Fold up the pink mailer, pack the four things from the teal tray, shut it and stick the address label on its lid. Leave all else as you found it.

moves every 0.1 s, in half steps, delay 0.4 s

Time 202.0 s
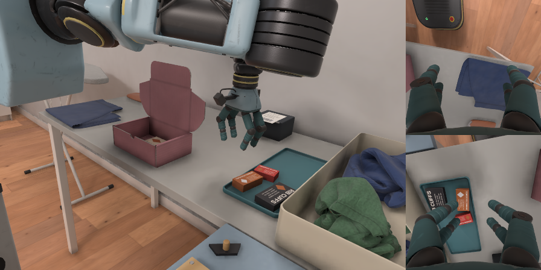C523 R533570413499600500437499577051t518466631i519534631m481534631r481466631e528503338 L381561499500600502414499551112t519566631i519433631m481433631r481566631e310502468

hold
hold
hold
R500534500t500499500i500501500m500501500r500499500
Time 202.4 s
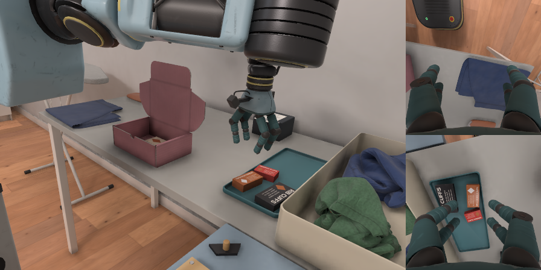C523 R536570411500600500438499578052t518466631i519534631m481534631r481466631e527501336 L381561499500600502414499551112t519566631i519433631m481433631r481566631e310502468

R502566500
R502586500
R504588500
R500578500
R500568498
R498558498
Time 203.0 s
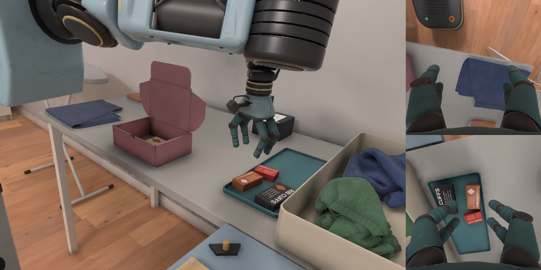C523 R537576411500600500438500578053t518465631i519534631m481534631r481465631e528504338 L381561499500600502414499551112t519566631i519433631m481433631r481566631e310502468

R498548498
R498532498
hold
hold
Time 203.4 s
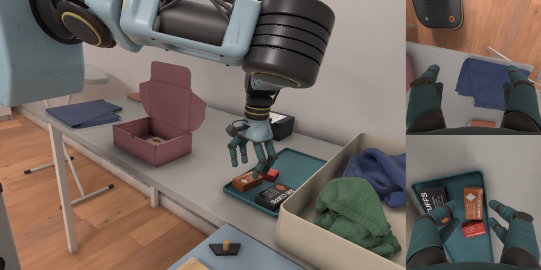C523 R537589412499600500438499578053t518465631i519535631m481535631r481465631e528509341 L381561499500600502414499551112t519566631i519433631m481433631r481566631e310502468

Rt500505500i500495500m500495500r500505500
hold
Rt500505500i500495500m500495500r500505500
Rt500505500i500495500m500495500r500505500
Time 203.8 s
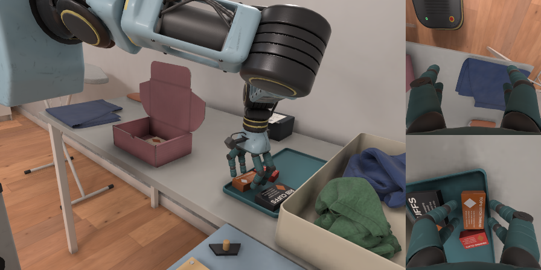C523 R537595412500600500438500578053t518465631i519535631m481535631r481465631e528510341 L381561499500600502414499551112t519566631i519433631m481433631r481566631e310502468

Rt500505500i500495500m500495500r500505500
Rt500504500i500495500m500495500r500505500
Rt500504500i500495500m500495500r500505500
Rt500501500i500498500m500499500r500501500
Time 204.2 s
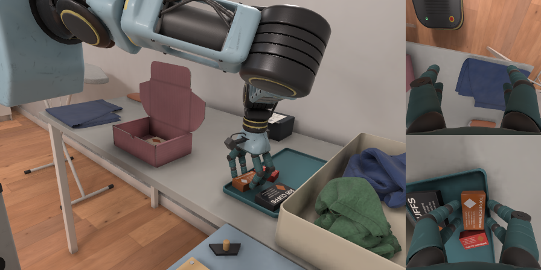C523 R537595412500600500438500578044t518470631i519530631m481530631r481470631e528510341 L381561499500600502414499551112t519566631i519433631m481433631r481566631e310502468

Rt500504499i500493498m500494498r500506498
Rt500507498i500488497m500488497r500511497
Rt500509498i500486496m500486496r500514496
Rr500513497
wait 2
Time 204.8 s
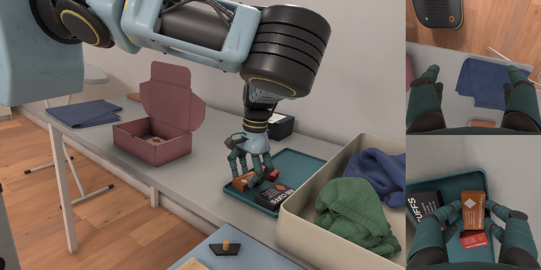C523 R537595412500600500438500578035t518475631i519526631m481526631r481474631e528510341 L381561499500600502414499551112t519566631i519433631m481433631r481566631e310502468

R500456500
R494414502
R464382513
R424378527
R379406546498498500500e510508532
R347442560e515538568
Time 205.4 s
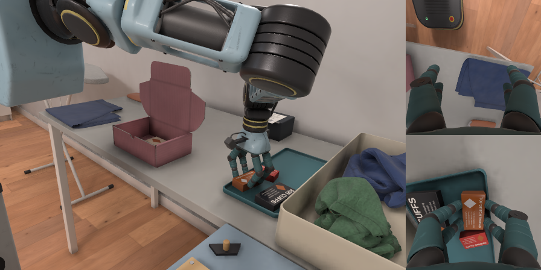C523 R537591412500600501438499578035t518475631i519526631m481525631r481475631e528508340 L381561499500600502414499551112t519566631i519433631m481433631r481566631e310502468

R329470571e516560600
R323482577e508572628
R325486585500498500500
R331488597502494500500
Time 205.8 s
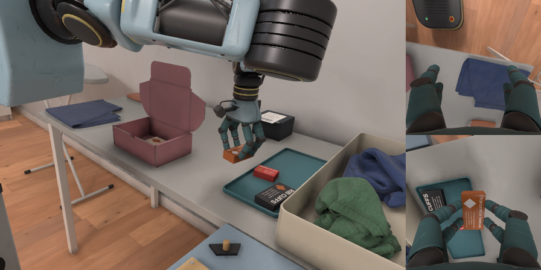C523 R524574417500600500438500578035t518475631i519526631m481525631r481475631e529508343 L381561498500600502414499551112t519566631i519433631m481433631r481566631e310502468

R340492613502488502500
R350494624502484502500
R360496630500482502500
R372496628502480500500
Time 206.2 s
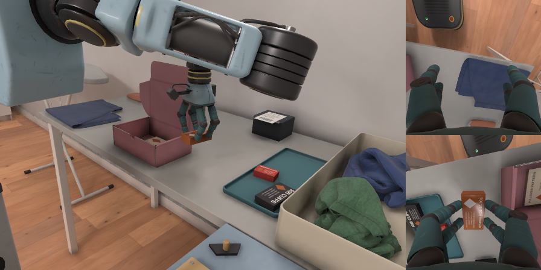C523 R495571431501600499437501578035t518475631i519526631m481525631r481475631e529520367 L381561499500600502414499551112t519566631i519433631m481433631r481566631e310502468

R394498608502482500500
R419498583504486500500
R453498549
hold
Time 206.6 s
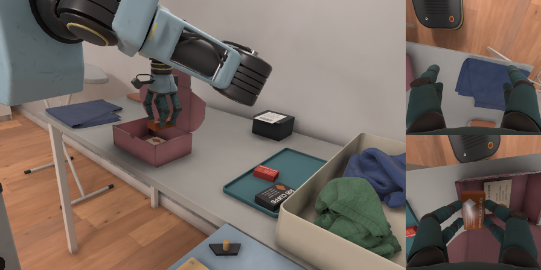C523 R468570455500600499429501571035t518475631i519526631m481525631r481475631e516528398 L381561499500600502414499551112t519566631i519433631m481433631r481566631e310502468

R496500506
Re502494502
hold
hold
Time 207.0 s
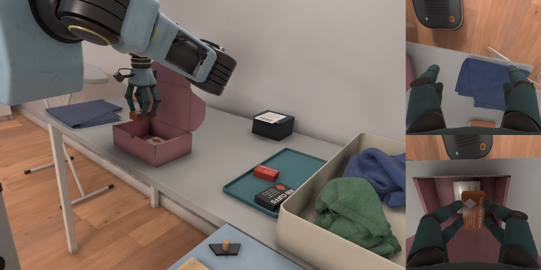C523 R458570466501600499425501567035t518475631i519526631m481525631r481475631e507527410 L380561499500600502414499551112t519566631i519433631m481433631r481566631e310502468

hold
R504528500
R506556502
R506578502
